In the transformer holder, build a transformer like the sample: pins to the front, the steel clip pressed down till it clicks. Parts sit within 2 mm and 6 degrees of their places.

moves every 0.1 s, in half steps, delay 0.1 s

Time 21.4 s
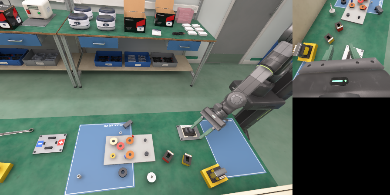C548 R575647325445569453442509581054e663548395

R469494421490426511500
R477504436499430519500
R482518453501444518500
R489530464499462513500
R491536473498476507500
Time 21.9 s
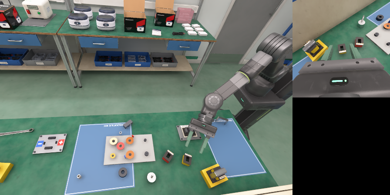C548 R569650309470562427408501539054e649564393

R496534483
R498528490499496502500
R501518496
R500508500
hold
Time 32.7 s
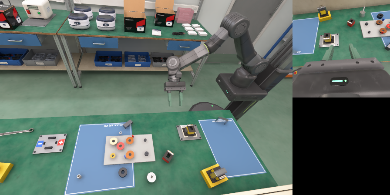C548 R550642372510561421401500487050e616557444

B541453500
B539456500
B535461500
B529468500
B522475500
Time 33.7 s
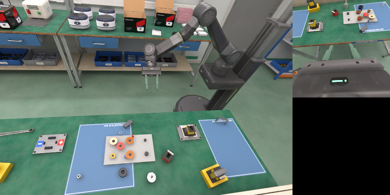C548 R523641396510561421401500487050e589556468

B521495500
B527494500
B533493500
B539492500
B544491501
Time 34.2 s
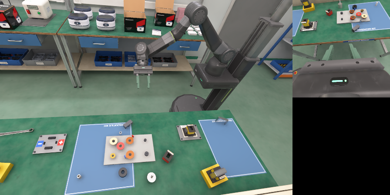C548 R507642398510561421401500487050e573557470

B548490501
B552489501
B557488500
B561487500
B564487501
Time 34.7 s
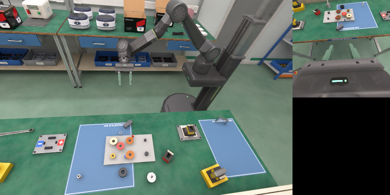C548 R477642400510561421401500487050e543557472

B566486501
B568486501
B570485501
B571485501
B572485500
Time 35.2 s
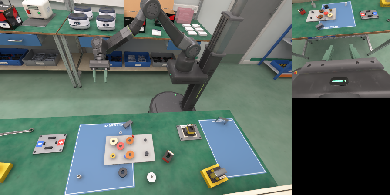C548 R439642403511561421401500487050e505557475

B571485500
B570485501
B569486501
B568486501
B565486501
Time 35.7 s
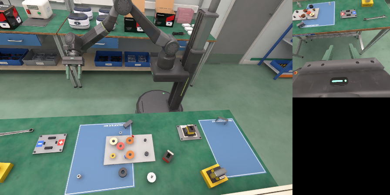C548 R397642406511561421401500487050e466557479

B561487501
B558488500
B554489500
B550490501
B545491501
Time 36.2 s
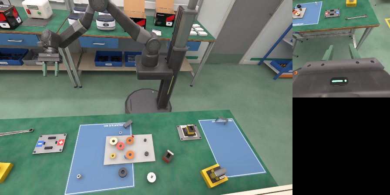C548 R369642409511561421401500486050e435556481

B539491500
B534492500
B528494500
B522496500
B516497500
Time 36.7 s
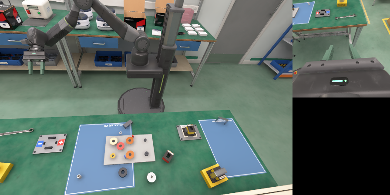C548 R351642410511561421401500486050e417556483

B510498501
hold
hold
hold
R506496499
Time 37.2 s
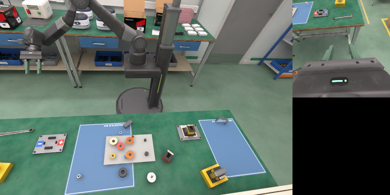C548 R350642410511561421401500486050e415556483

R515492496500498500503
R536488489500494500500
R559486481500492500506
R587486469500488500500
R607488460500484500503
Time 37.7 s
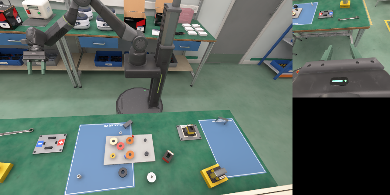C548 R362639406516561422402500480056e420550480

R621492455500482500500
R628494453500482500504
R632494452500480500500
R632494452500480500503
R630494452500482500500
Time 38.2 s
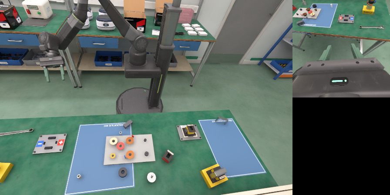C548 R396638393529561426407500464066e435540472

R629494455500482500503
R629494455500480500500
R629494455500480498500
R631494454500480498500
R631496454500482500500
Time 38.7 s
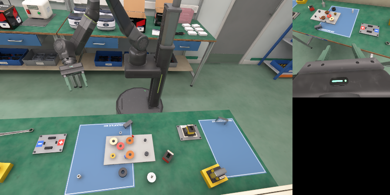C548 R432637380542561433415500448069e450534463

R629494455498482500500
R627494455498482500500
R623498456500482500500
R618502460500482500500
R601510466500486498500
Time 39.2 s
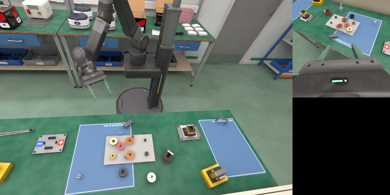C548 R466637368552561441425500434069e464531453

R577518472500490498500
R551522481
R529522491498496500500
R514518497
R504510499
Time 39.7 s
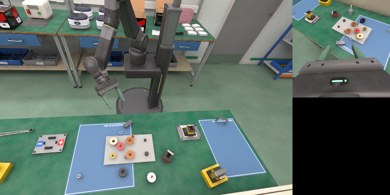C548 R478642363555561443429500430069e468534446

hold
R500500502
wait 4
R499498502
hold
R499498502
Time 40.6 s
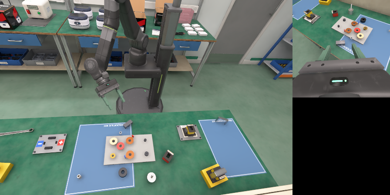C548 R478643363555561443429500430069e468535446

hold
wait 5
R507504496
R517512487
R531526476
R541538467
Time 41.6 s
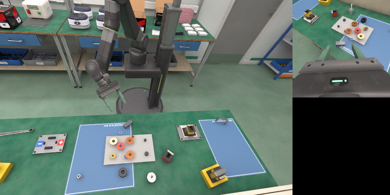C548 R482646360556561443429500430069e470537442

R546550463
R547552465
R535546475500502500500
R521536486
R511522495
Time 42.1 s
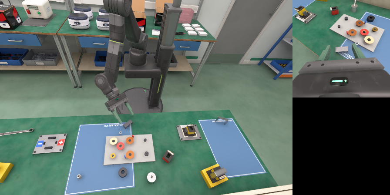C548 R492659352555561443428500430069e475546430

R506510499
hold
hold
hold
R500508500
R501518498
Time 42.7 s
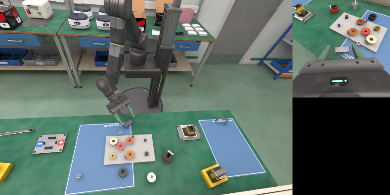C548 R492661351555561443428500430069e475547428

R503522495
R503520497
R504518499
R504514499
R504512499
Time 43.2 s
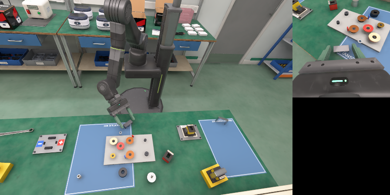C548 R493667350555561443428500430069e475551424

R502508500
hold
R500500502
R500500502500498500477
hold
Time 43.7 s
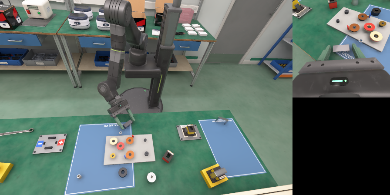C548 R494668350556561443429500430069e475552423

hold
hold
hold
hold
hold
R500498502500500500490
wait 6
R500488502
R500478502
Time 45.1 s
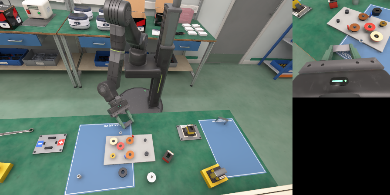C548 R494667350556561444429500430051e475552424

R500460500
R502444500
R506428500502502500500
R515424502504502501500
R537436501509504504500
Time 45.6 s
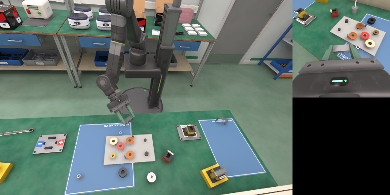C548 R495652350555562444428501431051e478542433

R561454497514510507500
R591474493519516512500
R612490494520522513500
R624498491518530512500
R629498490513536509500
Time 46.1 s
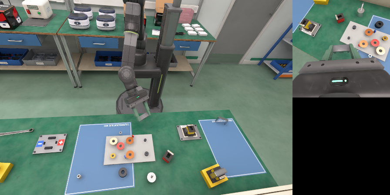C548 R520646348538576447417504445051e497534439

R631496487505540503500
R630496485496540501500
R630496485486524510500
R628496486478508520500
R614496487478512510500
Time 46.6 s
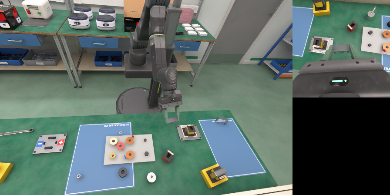C548 R556646344516574435406492468051e522537440

R600500489479524491500
R582508489481524482500
R564518494485520483500
R541522498489514488500
R521524501494506493500
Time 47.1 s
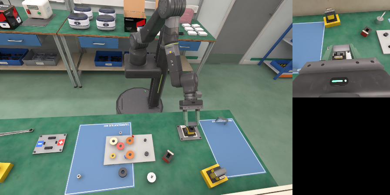C548 R577650342509562422401499487051e536545436

R506518500497502497500
R498510500
hold
hold
R499498502
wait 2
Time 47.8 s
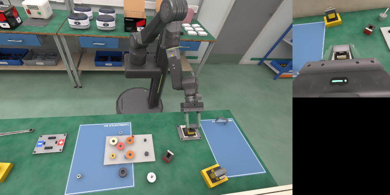C548 R578653342509561421401500488051e537547434

R496498501
hold
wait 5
R499500504
R501504506500498500500
R503506505
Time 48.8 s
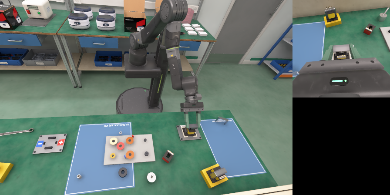C548 R578653342509561421401500488051e537547434

R501508504
R499508502
R496510501
R496510501
R499510502
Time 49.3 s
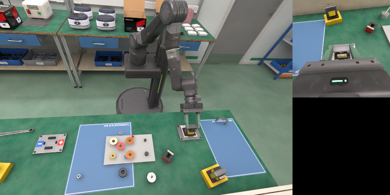C548 R579656342510561421401500488051e538549433

R499508502
R499508502
R499508502
hold
R498500500
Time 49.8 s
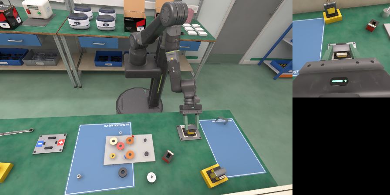C548 R579659343510561421401500488051e538550432

hold
hold
R497500503500500500514
hold
hold
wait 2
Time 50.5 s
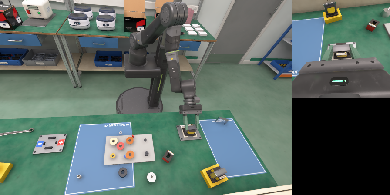C548 R579659343510561421401500487060e538551431

hold
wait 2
R499488504
R498476507
R497460511
R498446515
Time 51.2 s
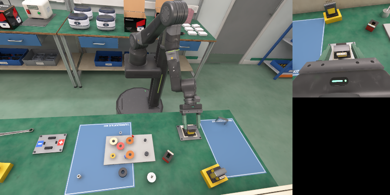C548 R579656343510561421401500487065e537547434

R497440519
R496444517
R495458514
R496472509
R497486505
